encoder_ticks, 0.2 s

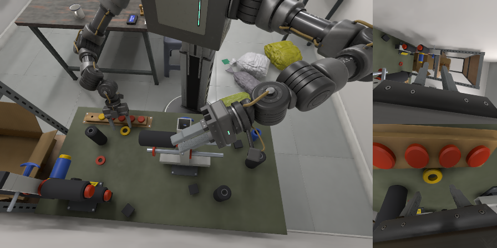R joints 36 35 -51 103 -61 -45 86, 527 -174 64, 42 28 -86, -55 83 0, 71. L joints 107 60 -99 107 -19 5 -4, 646 223 511, 63 -71 -30, 3 -36 93, 32. Torso joints 836. Base. Camera 771 290 884, -42 -17 -89, -38 92 0
2457,2448,1466,3225,1356,1534,3021,71,3260,2727,922,3266,1826,2100,2003,32,836,0,0,2048

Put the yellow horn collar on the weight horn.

2458,2447,1465,3223,1356,1532,3020,71,3259,2727,922,3265,1827,2101,2003,32,836,0,0,2048
